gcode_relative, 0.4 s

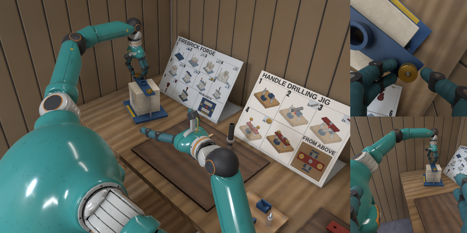R 301 -92 362, 1 99 -14, 100 -2 -1, 126, tips 0 -75 146, 12 74 147, -12 74 147. L 522 577 160, 1 0 -100, -48 88 -1, 33, tips 0 26 145, 12 -24 147, -12 -24 146. Base. Camera -75 -728 895, 43 70 -57, 85 -53 0

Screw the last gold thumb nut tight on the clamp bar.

T2 G91 G1 X0.0 Y-0.5 Z0.6 A-0.6 B0.6 C44.3 S21.1
T2 M100 (thumb) 0.0 -4.6 -1.0
T2 M100 (index) 0.0 4.1 -1.0
T2 M100 (middle) 0.0 3.6 -1.0
